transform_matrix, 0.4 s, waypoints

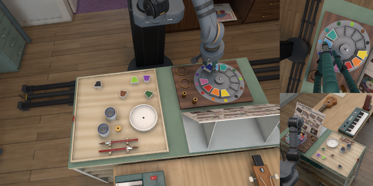R 477 271 66, -17 29 -94, 52 84 17, 44. Base. Camera 1062 -107 880, -50 -1 -87, 10 99 -7
matrix: -0.838 0.519 -0.168 0.477 0.461 0.838 0.290 0.271 0.292 0.166 -0.942 0.066; gripper: 0.044
base: 0.000 0.000 0.000

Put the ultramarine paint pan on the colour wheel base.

matrix: -0.837 0.521 -0.167 0.476 0.464 0.838 0.288 0.268 0.290 0.163 -0.943 0.052; gripper: 0.035
base: 0.000 0.001 0.000
